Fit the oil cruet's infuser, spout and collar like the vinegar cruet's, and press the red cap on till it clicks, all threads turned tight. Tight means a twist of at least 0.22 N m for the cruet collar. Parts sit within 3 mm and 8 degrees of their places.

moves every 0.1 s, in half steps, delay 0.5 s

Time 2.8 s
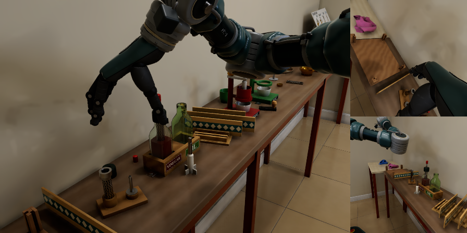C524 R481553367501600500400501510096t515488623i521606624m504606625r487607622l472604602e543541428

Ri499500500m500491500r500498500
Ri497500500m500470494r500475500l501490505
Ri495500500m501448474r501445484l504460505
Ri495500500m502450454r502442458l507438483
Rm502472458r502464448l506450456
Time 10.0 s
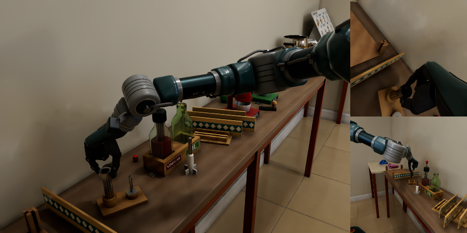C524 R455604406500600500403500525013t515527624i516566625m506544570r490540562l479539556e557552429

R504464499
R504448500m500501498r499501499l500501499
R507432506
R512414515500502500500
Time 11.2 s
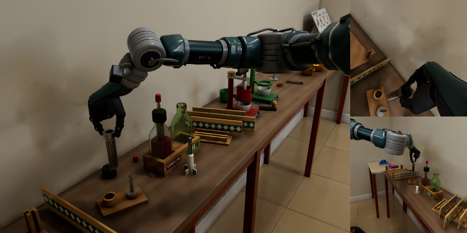C524 R460578414500600500405500530014t516527624i515566625m507545563r490542556l478541551e560541434

R549420565500522500500
R549422565500522500500
R553430570499522498500
R557444576499524498500
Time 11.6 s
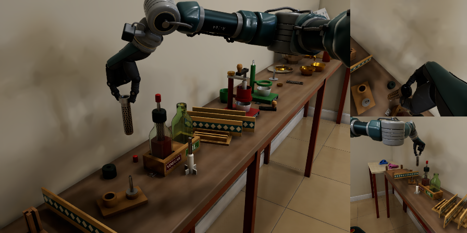C524 R469562427499600500410500543014t516527624i515566625m507545563r490542556l478541551e570531437

R560470584500528500500
R562498588502528499500
R562522588502528499500
R561536586500526500500
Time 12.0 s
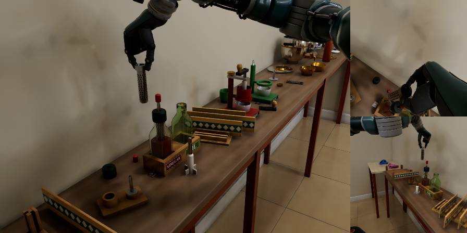C524 R479546441499600500418500557014t516527624i515566625m507545563r490542556l478541551e577522439

R556548577500522500500
R547554566502516499500
R536550548503510501500
R522538528501506502500
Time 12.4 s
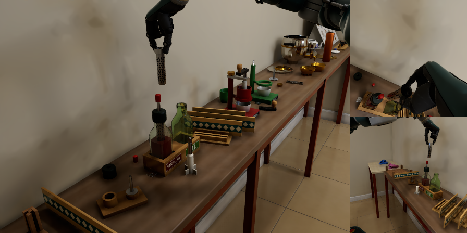C524 R491541459500600500430500571014t516527624i515566625m507545563r490542556l478541551e588514438

R511522513
hold
hold
hold
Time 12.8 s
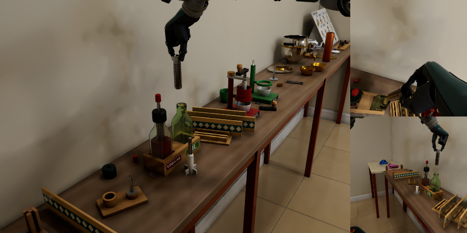C524 R501551475500600500441500580014t516527624i515566625m507545563r490542556l478541551e597505436

R502504493
R502514489
R501526487499500503500
R501534485497500503500
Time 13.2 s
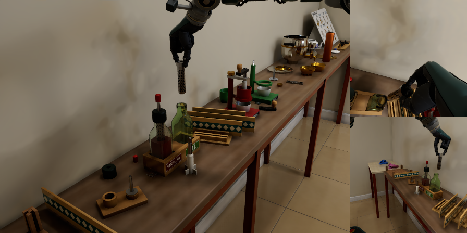C524 R503556478500600500442500582014t516527624i515566625m507545563r490542556l478541551e598503435

R501536487
R501532491t500514496r500501499
R500530496
R500534496
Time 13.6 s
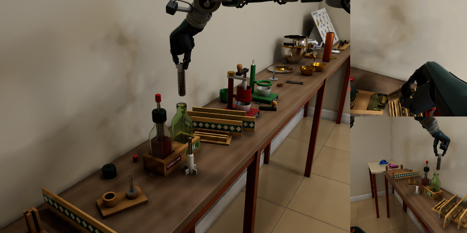C524 R503558477499600500442500581014t516527624i515566625m507545563r490542556l478541551e599503435

R501542497
R501546497
R501538497
R501524497
